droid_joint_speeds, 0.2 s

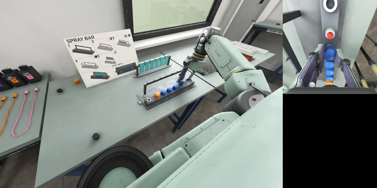R joints 101 105 -85 70 -64 106 -116, 484 -487 70, 0 26 -97, -100 1 0, 28. Torso joints 586. Base. Camera 224 -40 454, 58 -33 -74, -50 -87 0

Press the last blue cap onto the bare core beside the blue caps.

[0.13, 0.04, 0.02, 0.31, -0.10, -0.17, 0.14, 0.87, 0.000, 0.000, 0.000, 0.00]
